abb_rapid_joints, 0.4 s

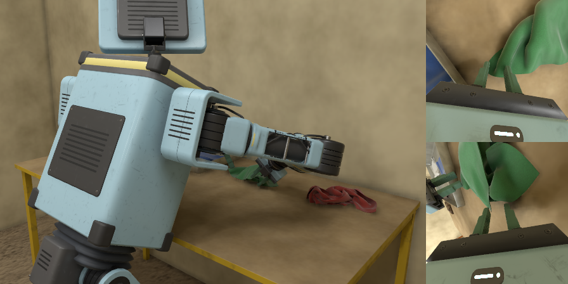R joints 98 37 -91 89 106 -40 -148, 558 -59 833, 12 70 -70, 13 -71 -69, 31. L joints 107 33 -95 83 78 -54 -170, 630 129 837, 31 -29 -90, -68 -73 0, 32. Torso joints 409. Base. Camera -651 -887 1366, 73 64 -26, 66 -75 1
T_ROB_R: MoveAbsJ [98.0,36.9,-90.8,88.6,105.8,-39.9,-148.2], vmax, fine, tool0;
T_ROB_R: g_MoveTo 31.3;
T_ROB_L: MoveAbsJ [106.6,32.7,-95.0,83.2,78.3,-53.9,-169.6], vmax, fine, tool0;
T_ROB_L: g_MoveTo 32.5;
Set_torso [408.7];
Set_base [0.0,0.0,0.0];

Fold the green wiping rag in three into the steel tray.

T_ROB_R: MoveAbsJ [98.3,34.2,-91.1,87.9,103.8,-39.2,-145.4], vmax, fine, tool0;
T_ROB_L: MoveAbsJ [105.0,32.3,-95.2,82.4,77.2,-52.5,-169.7], vmax, fine, tool0;
Set_base [0.0,-0.1,0.0];
